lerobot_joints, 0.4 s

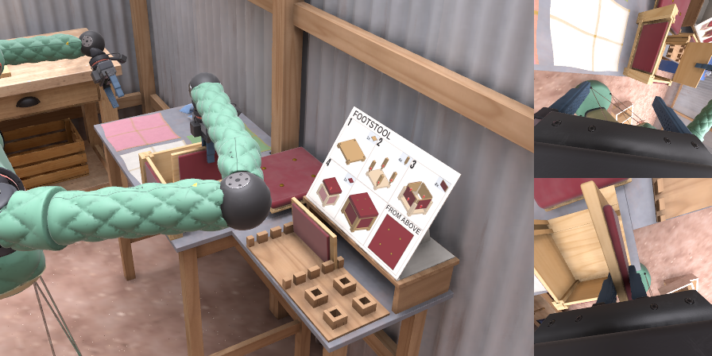R joints 101 38 -89 115 100 -93 81, 660 -60 247, 0 0 -100, -5 -100 0, 21. L joints 85 94 -76 124 -54 70 -151, 550 437 251, 13 -64 -76, -1 -77 64, 110. Torso joints 592. Base. Camera 69 -1431 1103, 42 74 -53, 87 -49 1
{"right_j1.pos": 100.5, "right_j2.pos": 37.6, "right_j3.pos": -88.9, "right_j4.pos": 115.4, "right_j5.pos": 100.4, "right_j6.pos": -93.0, "right_j7.pos": 81.0, "right_grip.pos": 19, "left_j1.pos": 85.0, "left_j2.pos": 94.2, "left_j3.pos": -76.4, "left_j4.pos": 124.1, "left_j5.pos": -54.1, "left_j6.pos": 69.8, "left_j7.pos": -151.4, "left_grip.pos": 100, "t1.pos": 592.4, "forward.pos": 0.0, "left.pos": 0.0, "turn_left.pos": 0.0}

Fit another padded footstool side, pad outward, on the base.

{"right_j1.pos": 100.7, "right_j2.pos": 37.7, "right_j3.pos": -89.9, "right_j4.pos": 115.5, "right_j5.pos": 100.1, "right_j6.pos": -92.2, "right_j7.pos": 80.9, "right_grip.pos": 0, "left_j1.pos": 85.0, "left_j2.pos": 94.2, "left_j3.pos": -76.4, "left_j4.pos": 124.1, "left_j5.pos": -54.0, "left_j6.pos": 69.8, "left_j7.pos": -151.4, "left_grip.pos": 100, "t1.pos": 591.9, "forward.pos": 0.0, "left.pos": 0.0, "turn_left.pos": 0.0}
